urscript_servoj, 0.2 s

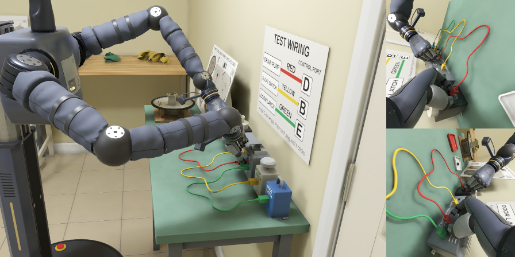R joints 66 34 -65 71 97 -57 -92, 666 -135 50, 53 9 -84, -24 97 -5, 3, tips 19 36 123, 15 62 125, 6 45 63, -10 43 56, -22 42 51. L joints 113 16 -147 86 17 6 58, 637 57 52, 50 5 -86, -6 100 2, 3, tips 18 -34 124, 15 -60 125, 7 -45 62, -10 -43 56, -22 -42 51. Torso joints 680. Camera 485 -1137 566, 2 92 -38, 100 -1 3
servoj([1.1509, 0.6002, -1.1331, 1.2411, 1.6925, -1.0016, -1.5982]) # right
rq_move(248) # right
set_thumb([0.019, 0.036, 0.123]) # right
set_index([0.015, 0.062, 0.125]) # right
set_middle([0.006, 0.045, 0.063]) # right
set_ring([-0.010, 0.043, 0.056]) # right
set_little([-0.022, 0.042, 0.051]) # right
servoj([1.9696, 0.2780, -2.5588, 1.5007, 0.2910, 0.1053, 1.0174]) # left
rq_move(246) # left
set_thumb([0.018, -0.034, 0.124]) # left
set_index([0.015, -0.060, 0.125]) # left
set_middle([0.007, -0.045, 0.062]) # left
set_ring([-0.010, -0.043, 0.056]) # left
set_little([-0.022, -0.042, 0.051]) # left
set_torso([0.680])

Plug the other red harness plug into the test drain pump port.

servoj([1.1369, 0.6351, -1.1492, 1.2986, 1.6806, -0.9167, -1.5041]) # right
rq_move(255) # right
set_thumb([0.019, 0.063, 0.111]) # right
set_index([0.021, 0.032, 0.111]) # right
set_ring([-0.011, 0.043, 0.056]) # right
servoj([1.9609, 0.3058, -2.5257, 1.5533, 0.3137, -0.0095, 1.0318]) # left
rq_move(255) # left
set_thumb([0.018, -0.062, 0.112]) # left
set_index([0.022, -0.030, 0.110]) # left
set_ring([-0.010, -0.043, 0.055]) # left
set_little([-0.021, -0.041, 0.051]) # left
